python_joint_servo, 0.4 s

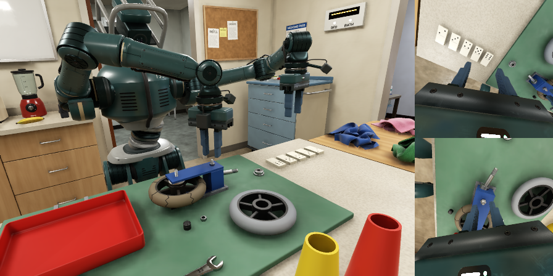R joints 117 -5 -117 73 -54 74 125, 462 73 127, 0 0 -100, 86 51 0, 26. L joints 108 64 -90 90 -82 105 -137, 462 385 195, 0 0 -100, 27 -96 0, 56. Torso joints 379. Base. Camera 970 -215 360, -83 46 -31, 49 87 -5
right.servo_j([2.049, -0.086, -2.039, 1.265, -0.937, 1.292, 2.174])
right.gripper.move(0.026)
left.servo_j([1.878, 1.119, -1.577, 1.573, -1.433, 1.838, -2.392])
left.gripper.move(0.056)
torso.move(0.379)
base.move(0.000, 0.000, 0.000)

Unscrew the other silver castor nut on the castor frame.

right.servo_j([2.006, -0.097, -2.066, 1.276, -0.959, 1.248, 2.187])
